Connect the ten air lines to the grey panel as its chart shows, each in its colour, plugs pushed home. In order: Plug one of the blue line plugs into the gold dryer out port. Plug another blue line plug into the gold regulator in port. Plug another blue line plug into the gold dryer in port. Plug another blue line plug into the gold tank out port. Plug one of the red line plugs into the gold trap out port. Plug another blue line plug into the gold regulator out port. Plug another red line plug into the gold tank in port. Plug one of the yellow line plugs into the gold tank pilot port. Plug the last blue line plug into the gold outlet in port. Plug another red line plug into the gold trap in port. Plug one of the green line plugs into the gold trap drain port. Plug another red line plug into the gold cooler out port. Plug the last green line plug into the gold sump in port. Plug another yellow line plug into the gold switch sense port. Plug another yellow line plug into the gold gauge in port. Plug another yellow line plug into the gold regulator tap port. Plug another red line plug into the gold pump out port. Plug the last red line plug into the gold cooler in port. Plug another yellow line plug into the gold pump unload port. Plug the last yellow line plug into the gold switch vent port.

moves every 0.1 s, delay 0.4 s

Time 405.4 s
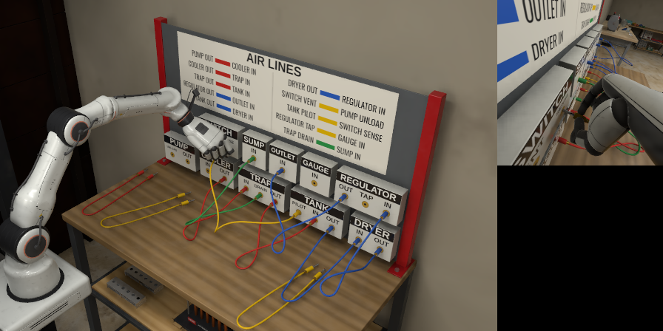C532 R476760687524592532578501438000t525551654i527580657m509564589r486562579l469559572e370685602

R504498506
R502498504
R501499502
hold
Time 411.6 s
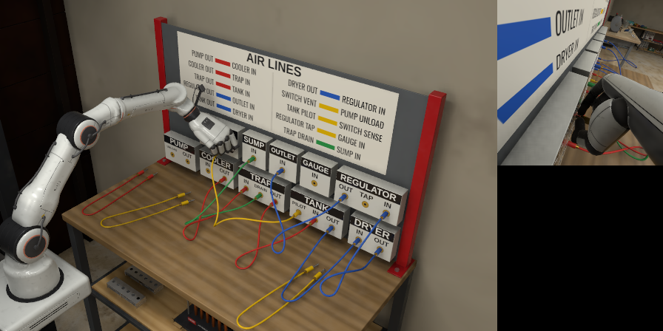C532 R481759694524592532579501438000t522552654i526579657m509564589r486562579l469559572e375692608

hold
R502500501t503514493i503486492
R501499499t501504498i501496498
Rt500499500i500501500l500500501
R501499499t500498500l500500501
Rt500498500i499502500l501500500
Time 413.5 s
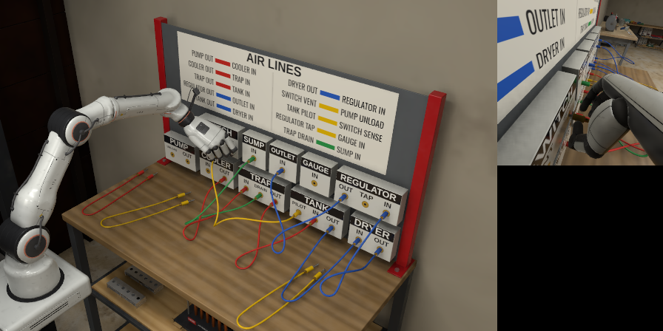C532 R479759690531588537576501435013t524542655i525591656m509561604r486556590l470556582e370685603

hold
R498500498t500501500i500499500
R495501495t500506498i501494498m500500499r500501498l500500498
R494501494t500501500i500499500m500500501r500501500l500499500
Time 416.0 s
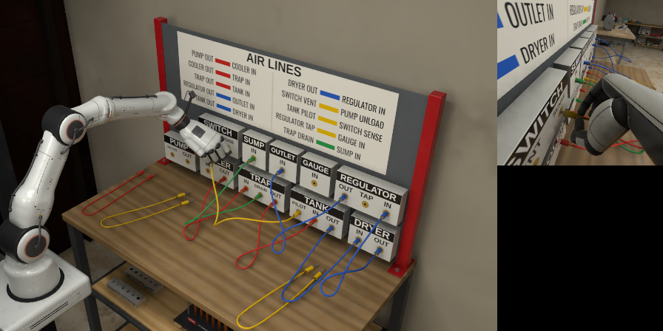C532 R476760686531588537576501435000t524551654i526577657m509562603r486557592l470556583e368682600

Rm500500496r499501496l500501497
R500499500t501506497i501494497m500500496r500501496l500501497
R501499502t501507497i501493497m500500496r500501496l500501497
R502499504t501508497i501492496m500501497
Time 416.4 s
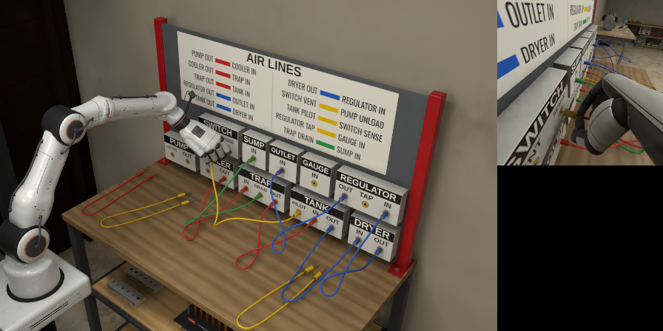C532 R476760686531588537576501435000t524552654i526576656m510562597r486557587l470556578e368682600

R504500506t502510496i502491495r499502498l500501498
R506500509t503511495i502490494m500502498l500501499
R507499510t503512495i502488494r499502499
R508498510t504513495i502487494r500502499
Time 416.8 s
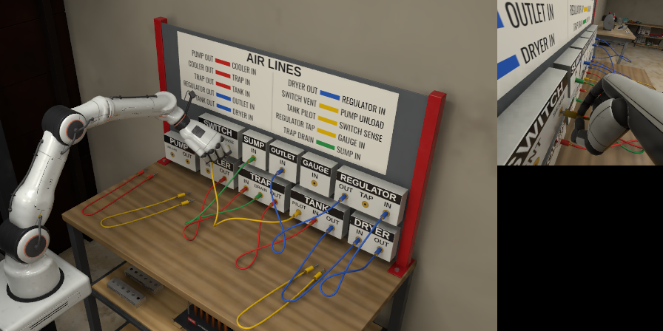C532 R476760686531588537576501435000t524552654i526577657m510562592r486558582l470558574e368683600

R505500507t505515494i503486493
Ri503486492
hold
hold
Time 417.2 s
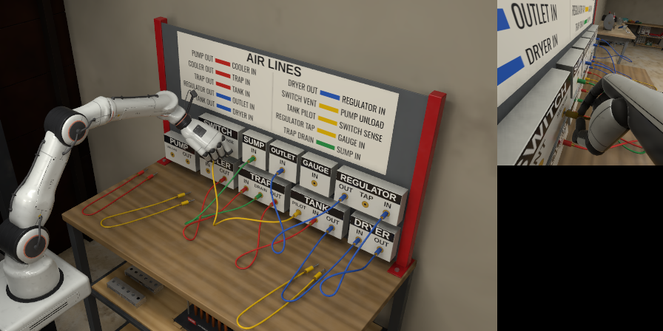C532 R477760688531588537575501434000t522553654i526577656m510564589r486560580l469559572e369684602

R502499502
R500499500t503509496i500491495m499499504r500499502l501499502
R500499500t503499499i499503498m499497510r500497509l501498504
Rt502492501i498511500m499500511r500498508l501497510
Rt502491502i498512501m500499512r500498511l501498506
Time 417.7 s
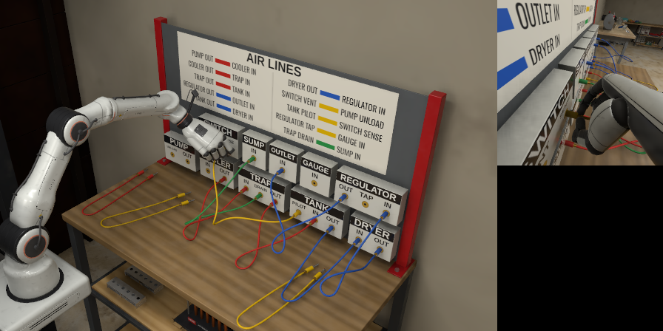C532 R478761689531588537575501434000t522553654i528577656m510564589r486561579l469559572e370685603

R500499499t501492501i498510501m500500507l500499503
Rt500497500i499503500m500499505r500499504l500500502
Rr500500502
R499499498t500501500i500499500l501500502
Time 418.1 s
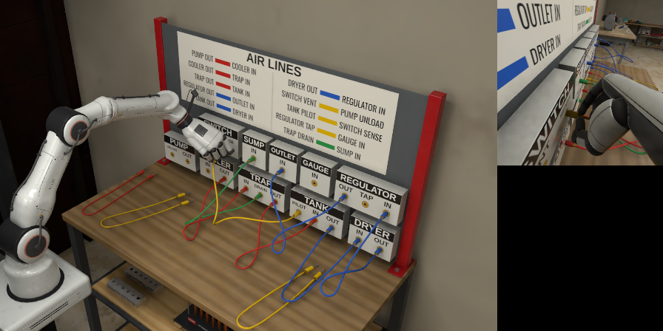C532 R478760689531588537576501435000t524551654i526581655m509562598r486558587l469557577e370685602

Rl501500502
hold
Rl500499502
hold
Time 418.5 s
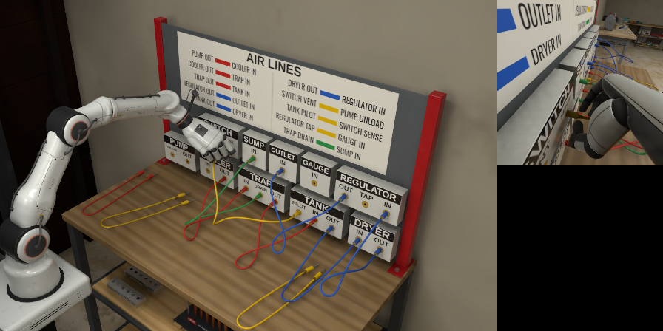C532 R478760689531588537576501435011t525543655i525590656m509561605r486557593l469556581e370685602

Rl500500501
R496495495t499494500i499505500
R491489489t499492500i499508500
R481484482501501499500
R469484476502503499500t500496500
R460493476503505499500
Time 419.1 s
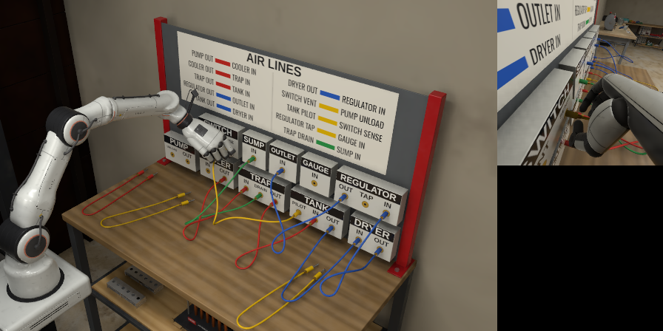C532 R478760689531588537576501435010t525544655i525590656m509561606r486557594l469555585e370685602

R456507480504506499500
R457522487503506500500
R462532493501506500500
R466539497500505500500
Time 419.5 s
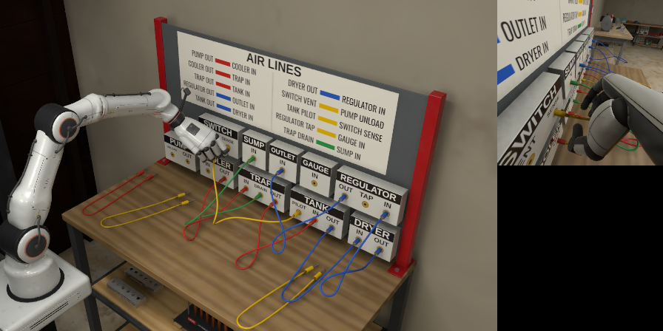C532 R470755682533587538575501433021t524537655i524597657m509561606r486557594l470556585e363678594

R470542500500504501500
R473544501500504501500
R476545503499504500500
R480546504499503500500
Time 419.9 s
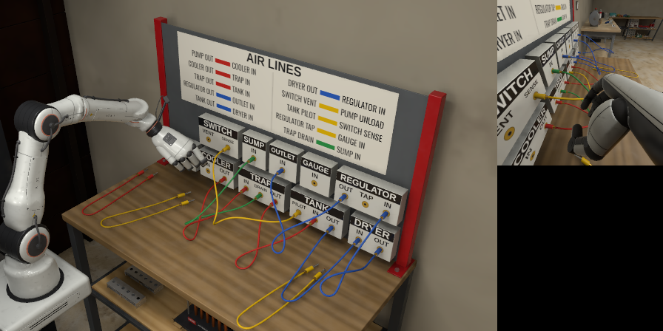C532 R452762676538584539569503427023t524536655i524598657m509561606r486557594l470556585e354673588

R484547505499503500500
R488543504499503500500
R492533502499502500500
R497519500499501500500
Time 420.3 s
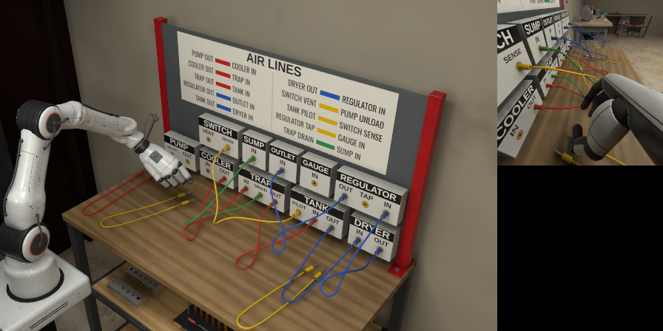C532 R442779676540584537564503423023t524536655i524598657m509561606r486557594l470556585e354676595

R499507499
hold
hold
hold
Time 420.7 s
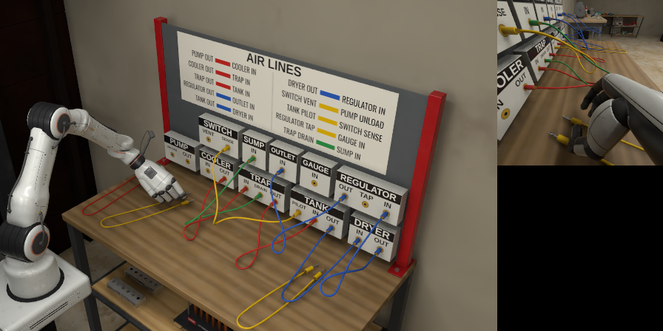C532 R436799679543584533560501420023t524536655i524598657m509561606r486557594l470556585e356683607

hold
hold
R501499500
hold
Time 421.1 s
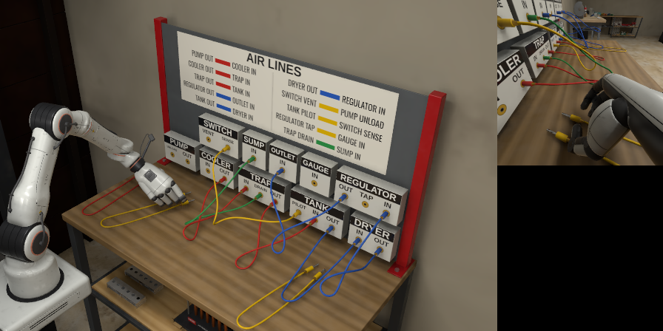C532 R435802679543584532560500420023t524536655i524598657m509561606r486557594l470556585e356684608

hold
hold
R506505496500502500500t501507500i501495500
R513511493500505500500
R512514493500506500500i500495500
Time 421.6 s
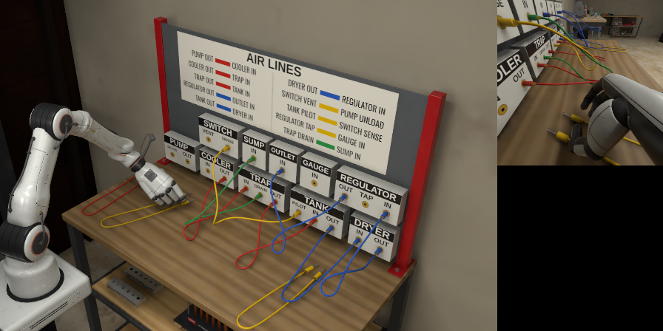C532 R435802679543584532560500420023t524536655i524598657m509561606r486557594l470556585e356684608

R507514495500505500500t500500499i500499499m500500499r500500499
R503514496t500503498i501495498m500500497r500500497l501500497
R502512496t499500500i500498500m500501500r499500500l501500500
R503508494t500501499i500496499m500501500r500500499l500500499
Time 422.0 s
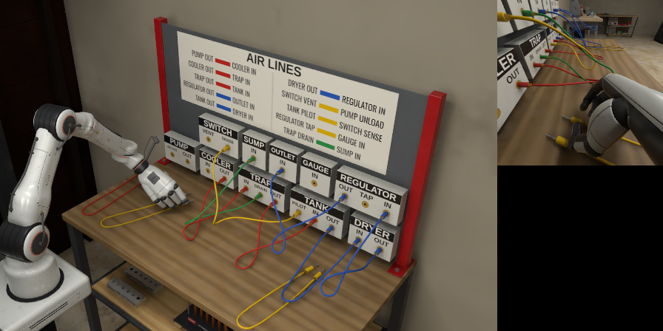C532 R439806677545584530556500417015t525542655i525593657m509561606r486557594l470556585e358686610

R504505492t501507498i501492497m500500497r500501497l500501497
R503503494t501511496i502488495m500500495r500500496l501500496
Rt500498502i500503502m500500502r500500502l501500502
Rm500500503r500500503l500500503
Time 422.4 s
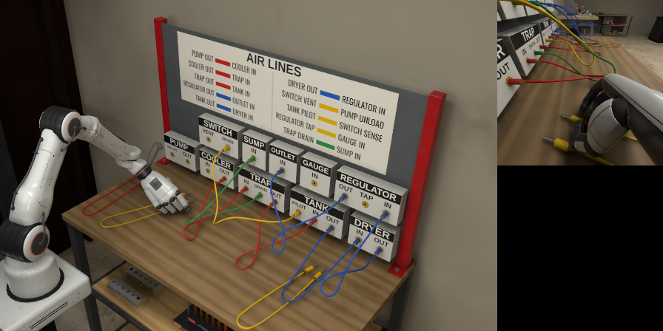C532 R440811676546584528553500415011t524543653i525590655m509561604r486557592l470556583e360689613

Rt499491504i498509504r500500503l500500503
Rt499494502m500500502r500500501
Rt499503501i499499501
Rt499507500i500496500
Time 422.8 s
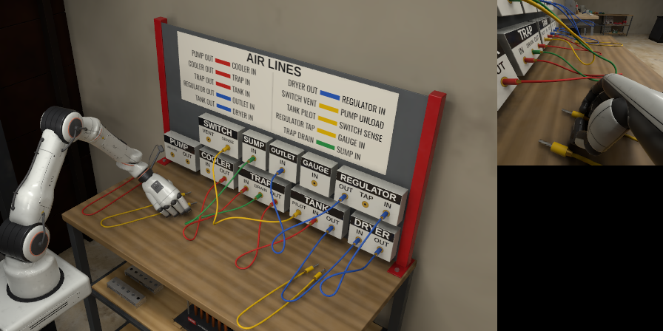C532 R442813674546584529553500415004t525548652i526586655m509561603r486557592l470556583e361689613

hold
Ri501495500
Ri500495500
hold
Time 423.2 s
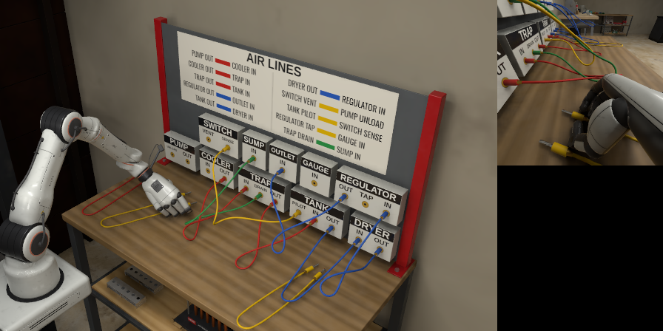C532 R442812674546584529553500415010t525544655i525590657m509561605r486557594l470556584e361689613

Rt499502500i500495500
Rt500500499i501498499
Rt500506497i501494497m500500497r500500497l500500498
Rt501511495i502489494m500499495r500500496l501500496
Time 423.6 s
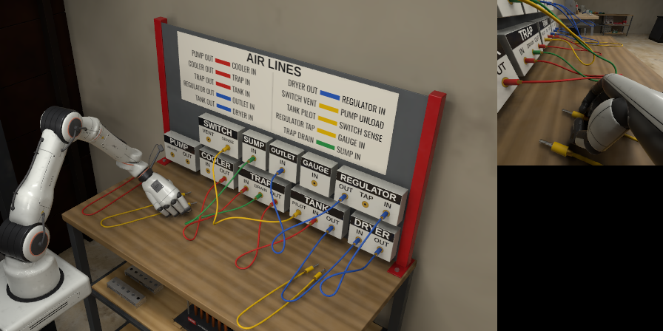C532 R442812674546584529554500416002t525550654i525584657m509561605r486557594l470556584e361689613

Rt501513494i502488493r500500496l501501496
Rt501513495i502487494m500500495r500500496l501501496
Rm500500495r500500496l501501497
Rr500501496l501501497
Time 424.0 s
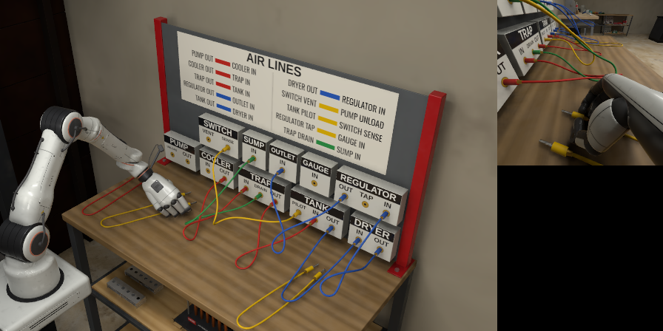C532 R442812674545584529553500415000t525551653i526582656m509561604r486557592l470556583e361689613

Rm500500496r500501496l500501497
R500499499m500500496r499501496l500501497
R500491499502501499500
R501480499503501498500m500501496r499501497l500501497
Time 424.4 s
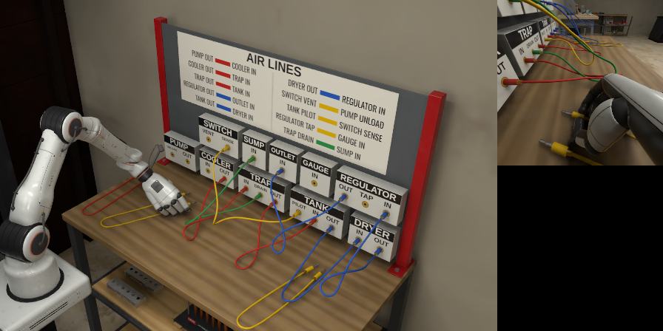C532 R442812674546584529553500415000t525552653i526581656m509561597r486557587l470557578e361689613

R500465498504500497500t502509496i502491495r500501497l500501497
R498454498505499496500t501504498i501495497m500501497r500502497
R493447496503498493500m500502498
R488442495499498489500t501506498i501493497r499502499
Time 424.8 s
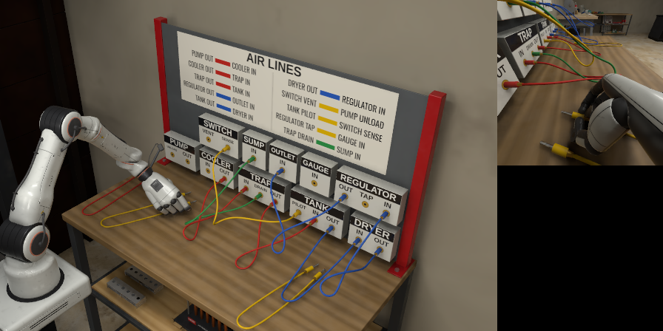C532 R442810674547583530553501415000t525552654i526581656m509561593r486558583l469558575e361689612

R482441493495498483500t501508497i501492496
R477441493493498478500t501510496i502491495
R475443493493499474500t501511495i502489494r500501500
R475444494495499473500t502512495i503488494
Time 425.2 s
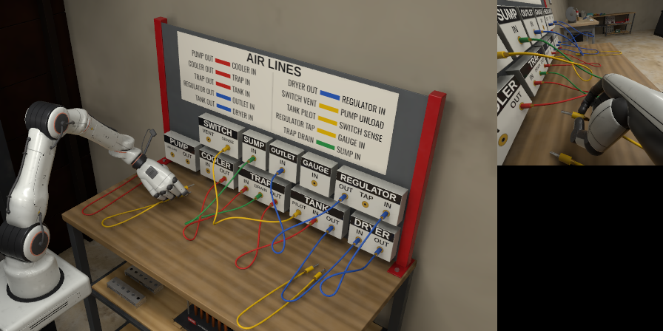C532 R440789673553578535555500416000t525551654i526581656m509563589r486560579l469559572e355680602

R475445496498499475500t502513494i503487493
R475443496502500477500t502514494i502486493
R475441497505500481500
R477438499506499486500
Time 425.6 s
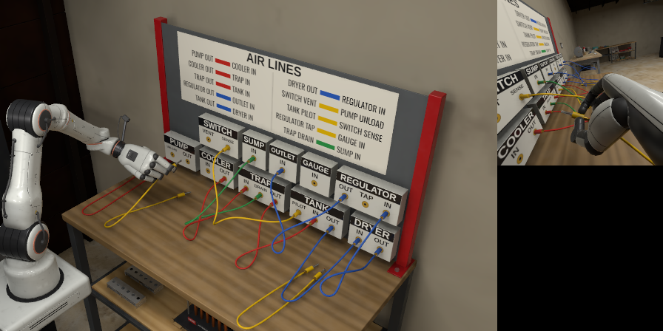C532 R431763670574560530554475420000t525552654i526581656m509564589r486561579l469559572e346674595

R480437502505498491500
R482436504503498495500
R484435506501498498500
R485433507500497501500
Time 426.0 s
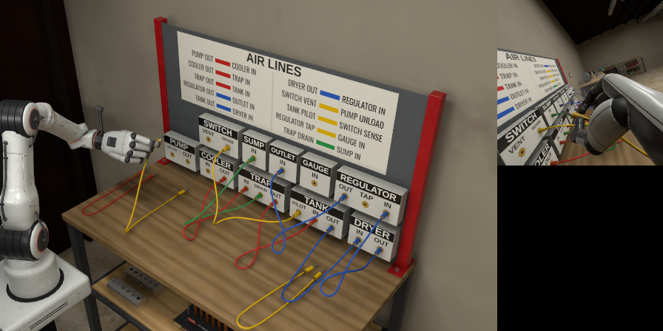C532 R421736669587536534547462420000t525552654i526580656m509564589r486561579l469559572e341671588

R486431508499496503500
R488432509498496504500
R490431510498494505500t502512495i502488494
R491432509498492506500t502513494
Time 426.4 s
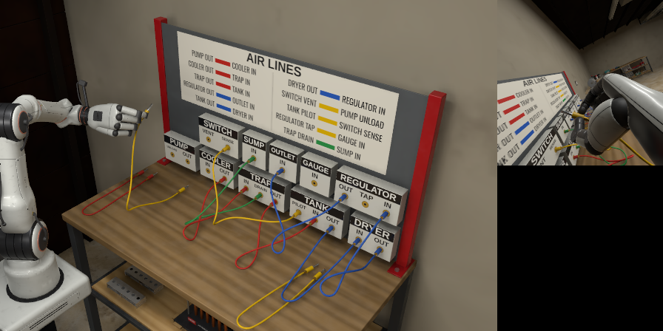C532 R413708672587531538548463421000t525552654i526580656m509564589r486561579l469559572e338668576

R493431506499490506500t503514494i503487493
R494430505501489505500
R496431503504489504500
R498431499507490503500
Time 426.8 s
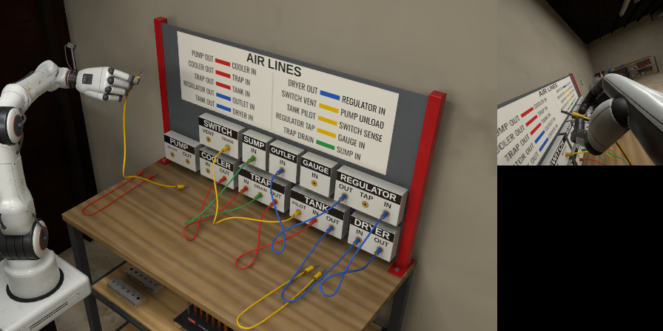C532 R408683676582539542555464425000t525552654i526580656m509564589r486561579l469559572e337667568

R504435487511494502500
R510443476513498501500
R513464470510501500500
R513484471506503500500
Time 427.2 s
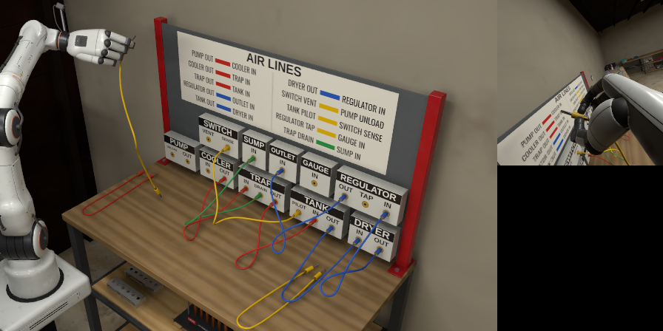C532 R404650680570546554570471434000t525552654i527580657m509564589r486561579l469559572e337666565

R509496482
hold
R500500500501501500500t502512495i501488493
Rt501507497i500492496r500501499
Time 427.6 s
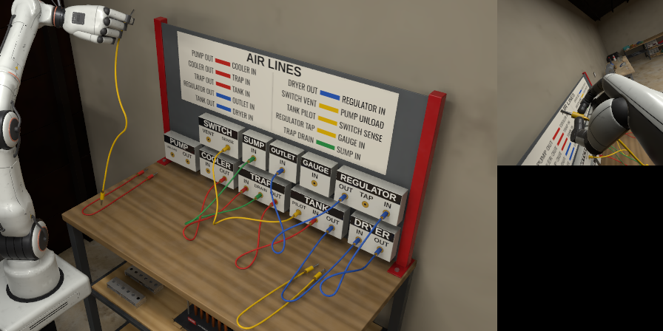C532 R408629670568539562571483432000t525552654i527581657m509564589r486561579l469559572e337666562

Rt501505498i500494497
hold
hold
R501500499
